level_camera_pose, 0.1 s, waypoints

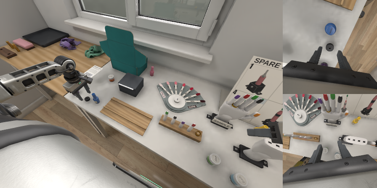R 357 322 113, 5 93 37, 99 0 -14, 50. L -326 487 395, 0 100 0, -45 0 -90, 50. Base. Head 26 50. Camera 532, 0 77 64, 100 0 0
R589580278505593537599500486050 L419622349500600500455500410050 B500500500 E500500

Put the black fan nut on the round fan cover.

R590580278505593537599500486050 L419624349 E496500
